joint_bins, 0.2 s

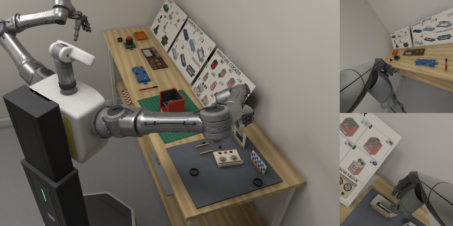R joints 98 97 -107 99 -113 51 -113, 602 -537 134, 7 -4 -100, 84 -54 8, 22, tips 15 32 134, 26 70 136, 7 70 136, -11 44 71. L joints 67 102 -24 136 94 -96 74, 465 379 378, 0 0 -100, -95 -32 0, 104, tips 9 10 133, 25 -112 135, 6 -113 135, -11 -113 131. Torso joints 623. Base. Camera -575 -926 1148, 64 44 -63, 59 -81 3

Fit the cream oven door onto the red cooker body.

132 126 118 128 125 123 134 54 128 128 128 128 128 128 128 128 128 128 128 128 128 128 128 128 128 128 128 255 128 128 128 128 128 128 128 128 128 128 128 128 128 128 128 128
